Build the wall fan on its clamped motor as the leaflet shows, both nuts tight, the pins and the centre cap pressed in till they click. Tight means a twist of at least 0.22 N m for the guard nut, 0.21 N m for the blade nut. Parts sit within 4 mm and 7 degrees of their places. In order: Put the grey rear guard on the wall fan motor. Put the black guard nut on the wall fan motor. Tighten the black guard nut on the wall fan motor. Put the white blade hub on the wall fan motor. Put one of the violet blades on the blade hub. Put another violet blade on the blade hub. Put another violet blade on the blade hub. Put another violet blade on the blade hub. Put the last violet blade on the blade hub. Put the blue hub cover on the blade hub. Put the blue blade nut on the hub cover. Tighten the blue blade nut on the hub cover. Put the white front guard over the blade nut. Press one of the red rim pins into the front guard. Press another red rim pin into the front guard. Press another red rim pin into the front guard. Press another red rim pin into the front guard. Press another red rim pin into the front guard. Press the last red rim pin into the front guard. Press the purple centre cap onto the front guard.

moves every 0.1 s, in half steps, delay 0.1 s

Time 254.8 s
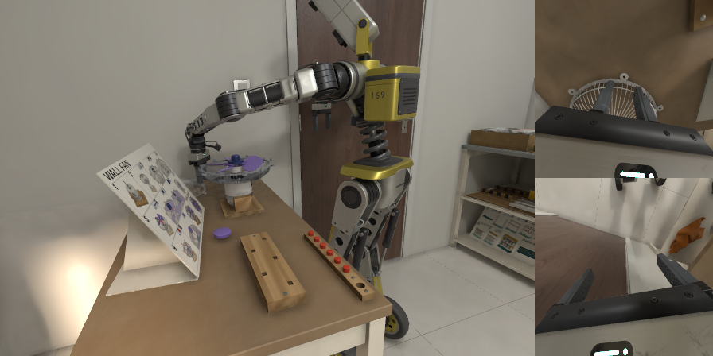C516 R566540590500600500433500426110e634493613 L424580524500600500477500403035e469504471

L501524499
L501546499
L500556500499498501500e506520523
L500552500
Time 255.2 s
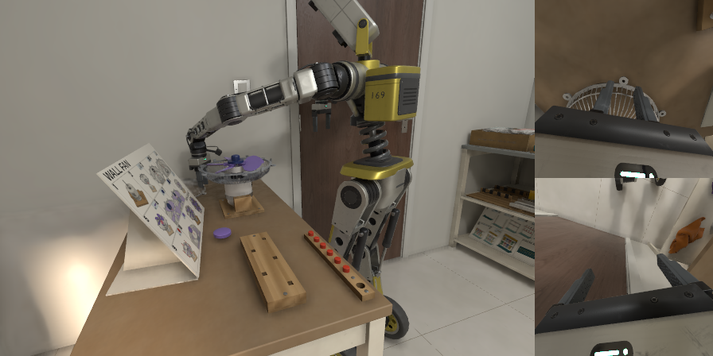C516 R566540590500600500433500426110e634493613 L424586523500600500477500403035e469506473

L500542500
L500530500
L500514500
L500504500
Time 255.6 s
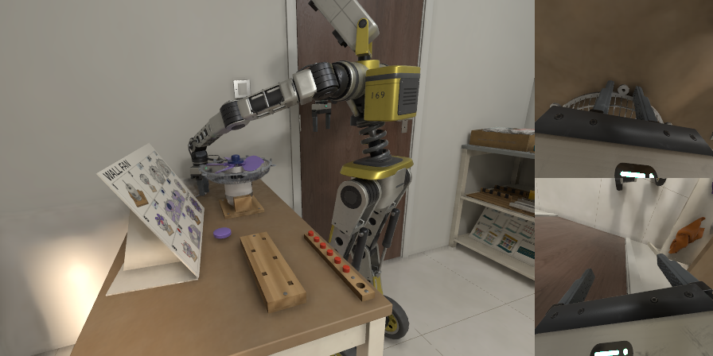C516 R566540590500600500433500426110e634493613 L424594523500600500478500402035e471511477

L500502500500500500465
hold
hold
hold
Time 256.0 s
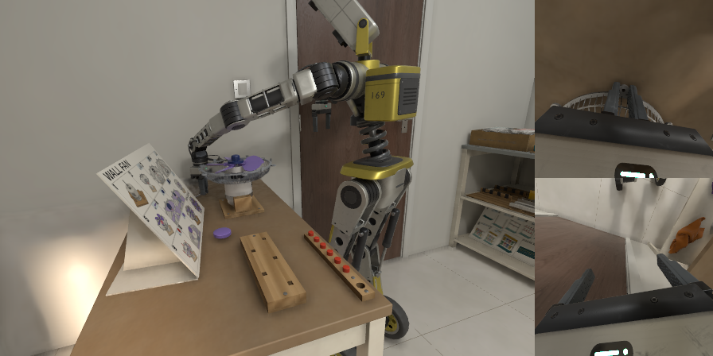C516 R566540590500600500433500426110e634493613 L424594524500600500478500402016e471511477

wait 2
R487508499500488500495 L507498501
R474516498500476500490 L517494505
R470520496500472500500 L539494515
R469520498500472500495 L561496523501498499500
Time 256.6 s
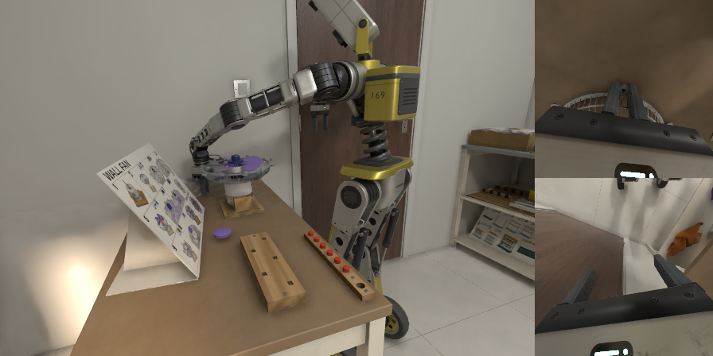C516 R563542590500600500440500420100e631494613 L425594524499600500478500402016e471510475

R469520498500472500500 L574498527
R470520496500470500494 L578498528500498500500
R469520495500470500500 L581500528500498500500e497492494
R467520496501470501495 L581500528e499492499
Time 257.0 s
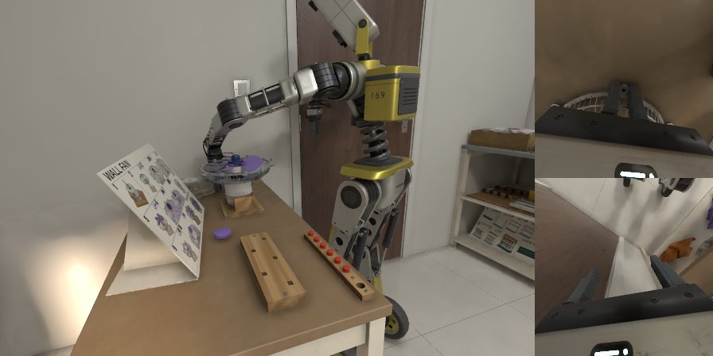C516 R556547589501600500459500409089e624496613 L441594530499600500480500402016e470509470

R467520496501470501500 L583498529500498497500e500498503
R469520498500472500495 L581500528500498497500e500502511
R469520498500472500500 L581500528
R467522496499470501495 L581500525
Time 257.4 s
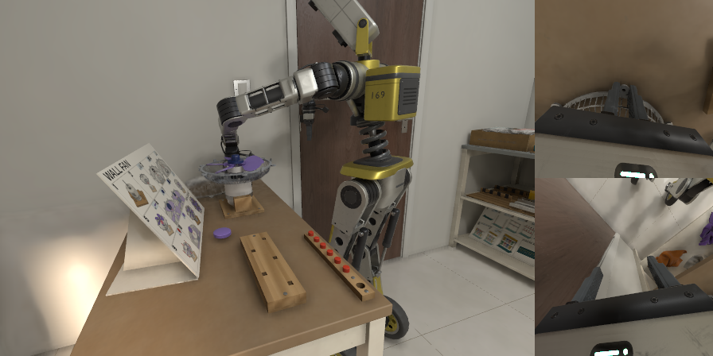C516 R549551589500600500481501402079e617498612 L459593536499600500481500402016e470508471

R467522496499470501500 L580500518500504500500
R469520498500470500494 L579500512500510500500
R469520498500470500500 L577500507500516497500
R470520496501472501495 L575500503500520497500
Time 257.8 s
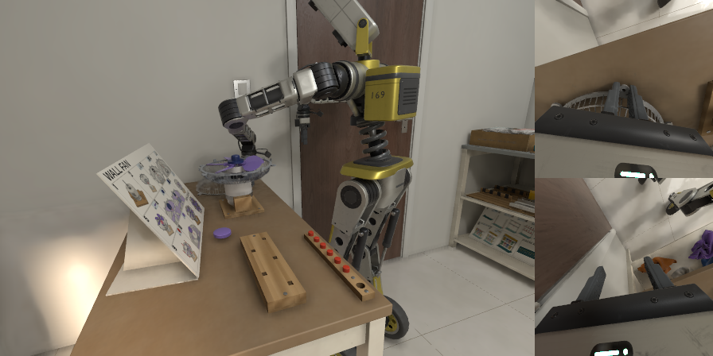C516 R541557588500600500507500400068e609500610 L479593540499600501477500403016e471510474

R469520495501472501500 L573500496500524500500
R467520496500470500495 L569500489500528500500
R469520498500470500500 L559500485499532499500e500498506
R469520498500470500494 L551500482499534499500e499496504
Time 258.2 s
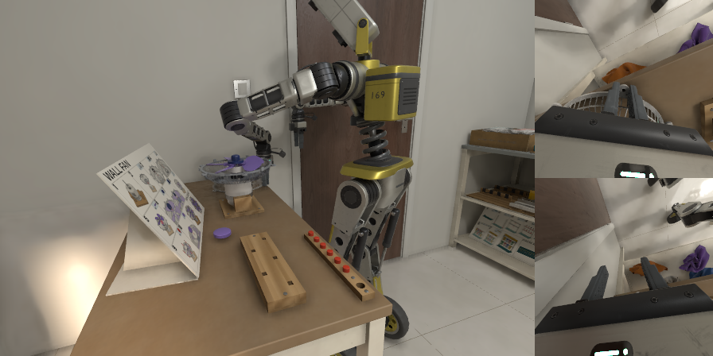C516 R535561588500600500527500404058e604502608 L493593539499600501461500408016e471511475

R467520496500470500500 L539500482500534500500e500500500
R467520496500472500495 L532500481500534500500e500500497
R469520498501472501500 L525500480499534499500e498496496
R470522496501470501495 L521498481499534499500e497494494
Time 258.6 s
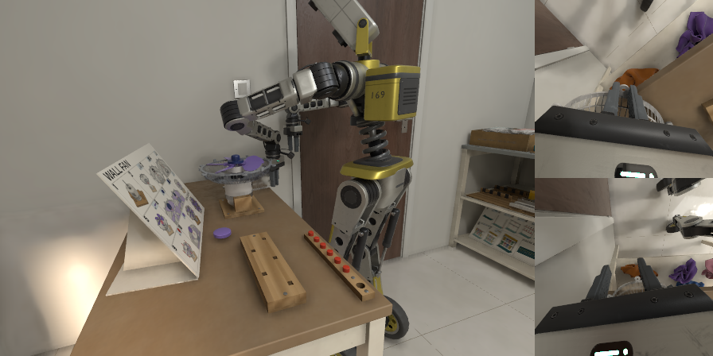C516 R528565587501600500548500412047e597503605 L502594535499600501438500422016e471511476

R470524496499470501500 L515500481500536500500e497494494
R470528496499472501496 L511500483500536500500
R472534498500476500500 L507500484500534500500
R474538498501478501500 L504500487500534500500
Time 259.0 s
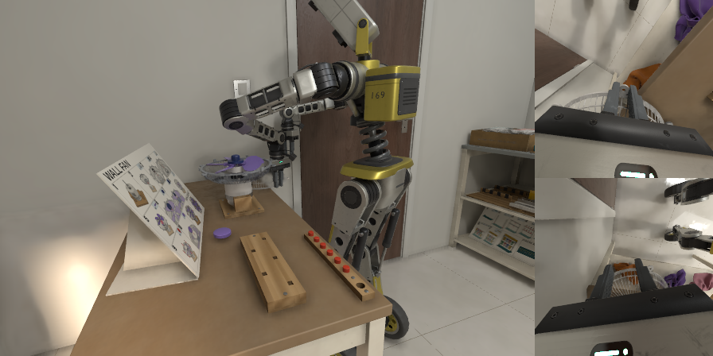C516 R521571586500600500567500425038e591506601 L506594531500600501419500441016e470510475

R482544499501482501500 L501500490500532500500
R487548499500488500500e484516482 L501498493500528500500
R493546499500494500500e487514485 L500498497500516500500
R497540500500498500497 L500500500
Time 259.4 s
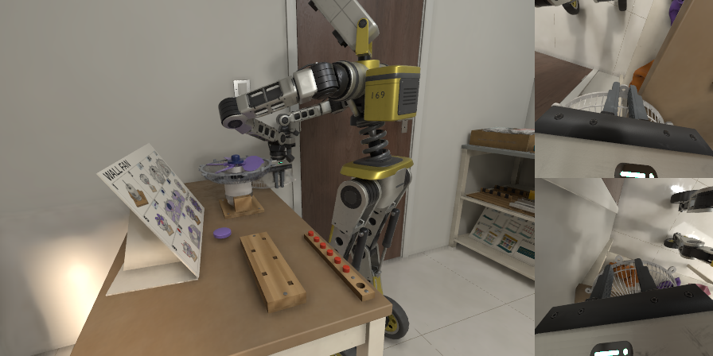C516 R517580586500600500576500435038e586510597 L507593528500600501407500463016e470508473

R500524500500500500497
hold
hold
hold
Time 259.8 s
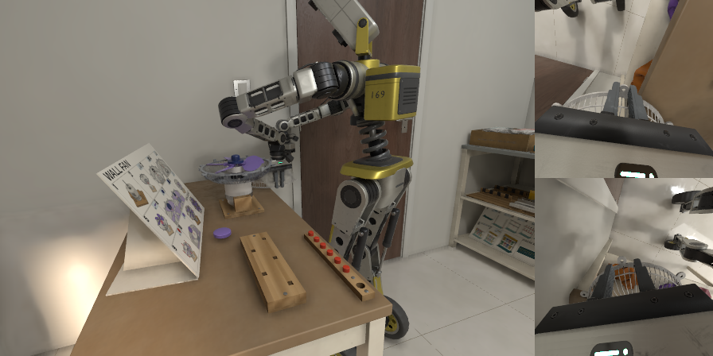C516 R516586586500600500577500436035e585512595 L507593528500600501406500465016e470508473

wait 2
R497520503501498501500
R494540506501496501500
R494540503
R497528500
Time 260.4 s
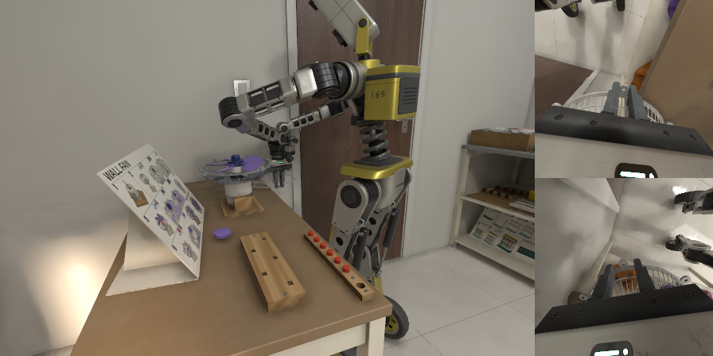C516 R516590586500600501578500437035e584514594 L507593528500600501406500465016e470508473

R500514500
hold
hold
R500500500500500500465
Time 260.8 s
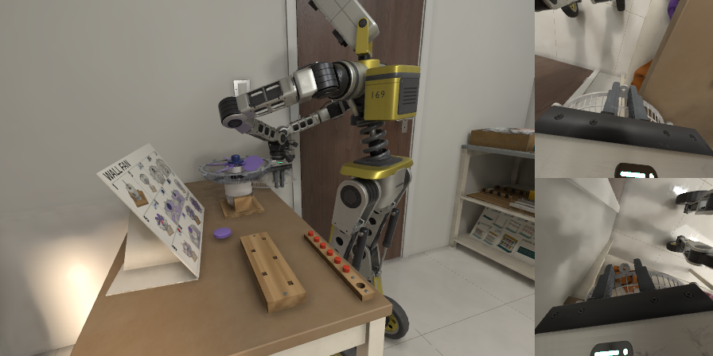C516 R515594587500600501578500437035e584516592 L507593528500600501406500465016e470508473

hold
hold
hold
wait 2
R499480501 L500482500
